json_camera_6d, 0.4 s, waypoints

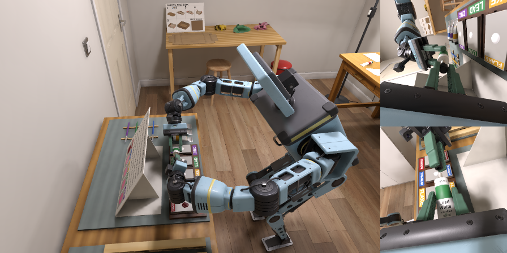R -66 108 1190, 6 97 -23, -100 5 -4, 33. L -62 146 1126, -6 -45 89, -40 83 39, 17. Base. Camera 972, -1 -78 -63
{"right": {"position": [-0.066, 0.108, 1.190], "rotation": [0.031, -0.229, -0.973, -0.998, 0.054, -0.045], "gripper": 0.033}, "left": {"position": [-0.062, 0.146, 1.126], "rotation": [0.916, 0.327, 0.233, -0.396, 0.830, 0.393], "gripper": 0.017}, "base": [0.000, 0.000, 0.000]}

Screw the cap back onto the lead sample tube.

{"right": {"position": [-0.066, 0.108, 1.190], "rotation": [0.031, -0.229, -0.973, -0.998, 0.054, -0.045], "gripper": 0.031}, "left": {"position": [-0.062, 0.139, 1.139], "rotation": [0.915, 0.330, 0.233, -0.399, 0.829, 0.392], "gripper": 0.015}, "base": [0.000, 0.000, 0.000]}
